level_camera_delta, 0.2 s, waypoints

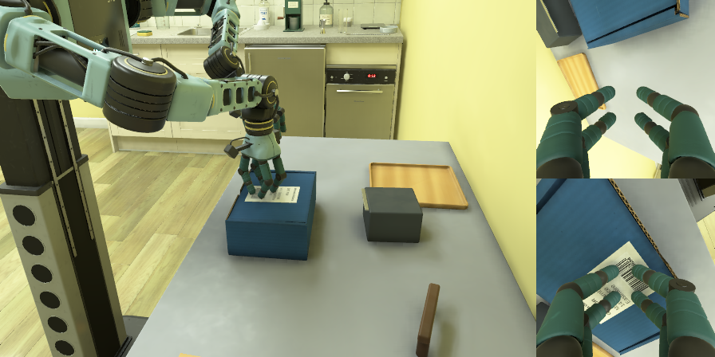R -27 451 895, 1 100 0, -68 1 73, 14, tips 18 -15 131, 19 15 131, -19 15 131, -19 -14 131. L 2 399 1099, 57 82 -10, -74 56 39, 24, tips 18 20 132, 19 -20 131, -19 -20 131, -19 19 131. Base. Camera 549, -1 43 90, 100 3 0

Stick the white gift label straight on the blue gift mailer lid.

R506459498500499502545t500476500i500523499m500524500r500473500 L501501500500500500528t501514499i500485500m500485500r500515500 B500500500
